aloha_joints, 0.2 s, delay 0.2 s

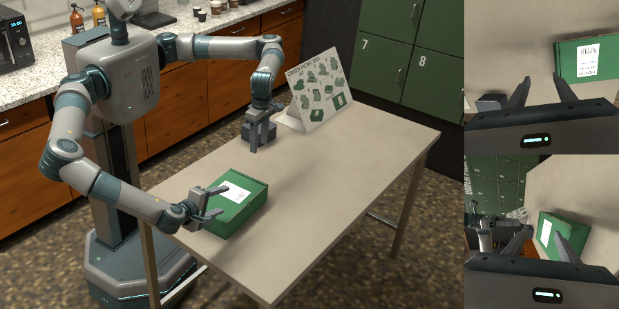R joints 96 51 -123 81 0 56 -19, 660 -212 160, 4 93 -37, -2 -37 -93, 70. L joints 95 27 -89 97 95 -92 -112, 615 96 187, 0 0 -100, -4 -100 0, 60. Torso joints 722. Base. Camera 1327 -1172 1155, -45 69 -57, 83 55 1
[1.659, 0.464, -1.561, 1.690, 1.654, -1.612, -1.950, 0.47, 1.672, 0.890, -2.145, 1.407, 0.005, 0.970, -0.333, 0.55, 0.722, 0.000, 0.000, 0.000]

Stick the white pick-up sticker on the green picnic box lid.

[1.658, 0.468, -1.561, 1.691, 1.652, -1.612, -1.953, 0.47, 1.674, 0.889, -2.144, 1.414, 0.004, 0.962, -0.330, 0.55, 0.722, 0.000, 0.000, 0.000]
